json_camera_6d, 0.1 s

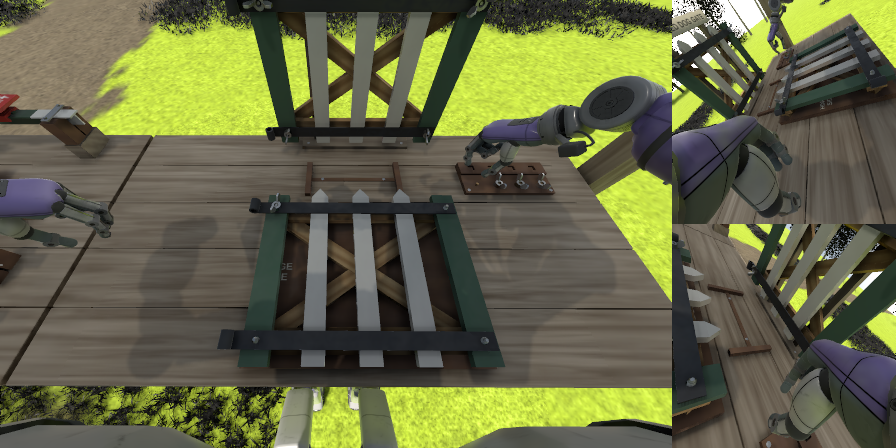R 335 -136 529, -1 50 87, -63 -67 38, 17, tips 15 25 124, 15 70 125, 7 43 74, -10 40 66. L -429 18 383, 0 50 87, -87 43 -25, 36, tips 15 -21 124, 24 -72 126, 6 -72 125, -10 -40 66. Base. Head 0 60. Camera 1332, 0 -50 -87
{"right": {"position": [0.335, -0.136, 0.529], "rotation": [-0.776, 0.544, -0.318, -0.630, -0.675, 0.384], "gripper": 0.017, "thumb": [0.015, 0.025, 0.124], "index": [0.015, 0.070, 0.125], "middle": [0.007, 0.043, 0.074], "ring": [-0.010, 0.040, 0.066]}, "left": {"position": [-0.429, 0.018, 0.383], "rotation": [0.499, 0.753, -0.429, -0.867, 0.433, -0.247], "gripper": 0.036, "thumb": [0.015, -0.021, 0.124], "index": [0.024, -0.072, 0.126], "middle": [0.006, -0.072, 0.125], "ring": [-0.010, -0.040, 0.066]}, "base": [0.000, 0.000, 0.000], "head": [0.002, 1.052]}

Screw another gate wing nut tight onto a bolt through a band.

{"right": {"position": [0.398, -0.145, 0.536], "rotation": [-0.749, 0.577, -0.327, -0.663, -0.648, 0.374], "gripper": 0.017, "thumb": [0.016, 0.024, 0.124], "index": [0.015, 0.070, 0.125], "middle": [0.007, 0.043, 0.074], "ring": [-0.010, 0.040, 0.066]}, "left": {"position": [-0.429, 0.018, 0.383], "rotation": [0.498, 0.753, -0.429, -0.867, 0.433, -0.248], "gripper": 0.036, "thumb": [0.015, -0.021, 0.124], "index": [0.024, -0.072, 0.126], "middle": [0.006, -0.072, 0.125], "ring": [-0.010, -0.041, 0.066]}, "base": [0.000, 0.000, 0.000], "head": [0.002, 1.049]}
